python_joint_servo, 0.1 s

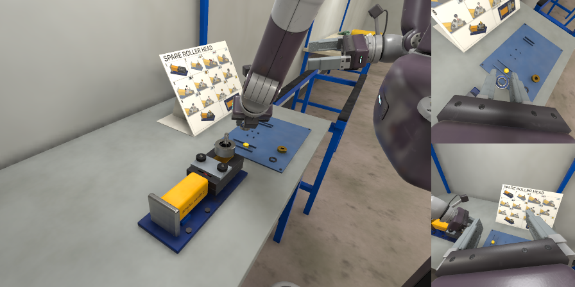R joints 60 14 65 129 -71 -86 138, 325 -224 317, 94 26 -21, 31 -92 25, 94. L joints -26 21 85 57 133 31 18, 430 -81 136, 38 -60 -71, -85 -53 0, 31. Torso joints 914. Base. Camera 175 482 448, 45 -71 -54, -83 -56 6
right.servo_j([1.040, 0.245, 1.130, 2.247, -1.240, -1.499, 2.415])
right.gripper.move(0.094)
left.servo_j([-0.445, 0.369, 1.476, 0.988, 2.324, 0.543, 0.317])
left.gripper.move(0.031)
torso.move(0.914)
base.move(0.000, 0.000, 0.000)

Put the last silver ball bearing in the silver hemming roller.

right.servo_j([1.039, 0.244, 1.130, 2.249, -1.237, -1.499, 2.414])
left.servo_j([-0.331, 0.190, 1.516, 1.141, 2.287, 0.553, 0.319])
left.gripper.move(0.021)
